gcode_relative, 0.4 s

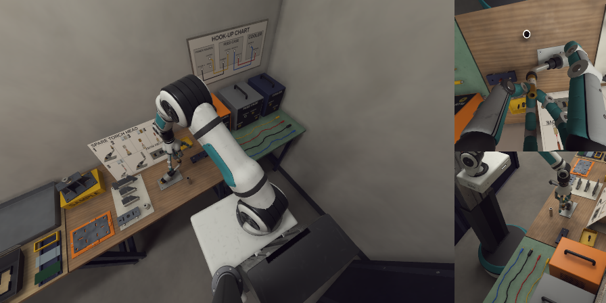R 590 176 220, 0 0 -100, 86 52 0, 8, tips 0 -13 146, 89 -29 145, 10 10 146, -4 8 145, -89 -29 145. Base. Camera 4 153 1006, 49 -27 -83, -48 -88 0

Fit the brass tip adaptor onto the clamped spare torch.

G91 G1 X-3.1 Y-1.1 Z-0.2 A0.2 B0.1 C-45.2 S0.0
M100 (middle) -1.2 0.7 -0.2
